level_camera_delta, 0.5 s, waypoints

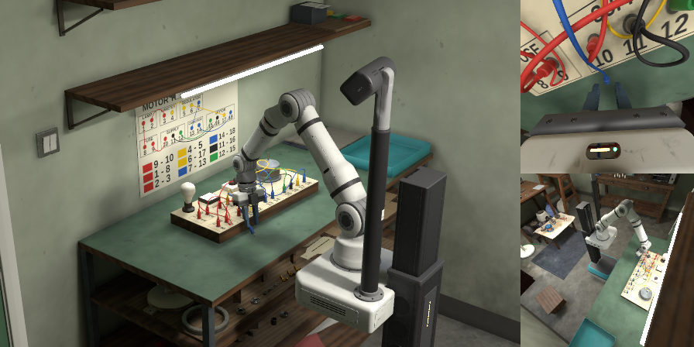R -21 1287 2493, 12 97 -20, 85 0 52, 28. Base. Camera 1337, 0 40 92, 100 -1 0

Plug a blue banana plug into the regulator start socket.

R499523501498500498500 B500500500
